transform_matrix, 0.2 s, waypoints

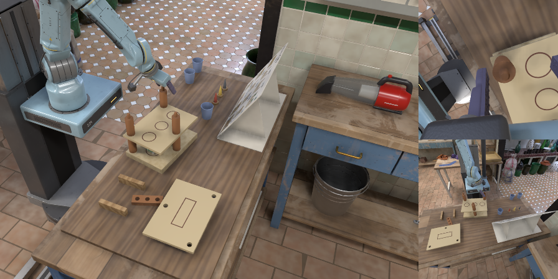R 448 84 223, 15 44 -88, 95 -31 0, 68. Base. Camera 1038 -972 1049, -25 69 -68, 93 37 4
matrix: 0.274 0.950 0.149 0.448 0.840 -0.312 0.445 0.084 0.469 0.003 -0.883 0.223; gripper: 0.068
base: 0.000 0.000 0.000

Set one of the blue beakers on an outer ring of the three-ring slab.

matrix: 0.281 0.950 0.135 0.444 0.858 -0.311 0.408 0.110 0.430 0.002 -0.903 0.238; gripper: 0.072
